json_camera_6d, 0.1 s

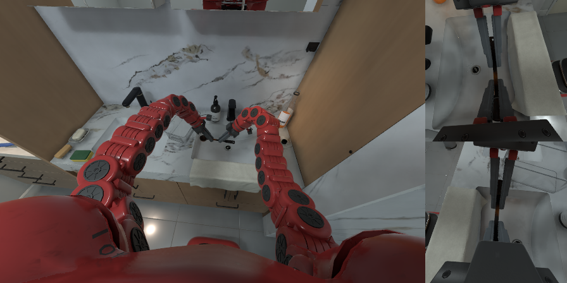R 47 -11 826, -56 47 68, 11 -78 62, 8. L -7 -16 829, 51 57 64, -10 78 -61, 8. Camera 738, 0 -62 -79
{"right": {"position": [0.047, -0.011, 0.826], "rotation": [-0.819, -0.422, -0.389, 0.107, -0.778, 0.619], "gripper": 0.008}, "left": {"position": [-0.007, -0.016, 0.829], "rotation": [0.854, -0.246, -0.459, -0.105, 0.782, -0.614], "gripper": 0.008}}

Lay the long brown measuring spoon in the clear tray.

{"right": {"position": [0.048, -0.011, 0.827], "rotation": [-0.820, -0.423, -0.387, 0.110, -0.779, 0.618], "gripper": 0.000}, "left": {"position": [-0.007, -0.016, 0.829], "rotation": [0.853, -0.245, -0.460, -0.108, 0.781, -0.615], "gripper": 0.000}}
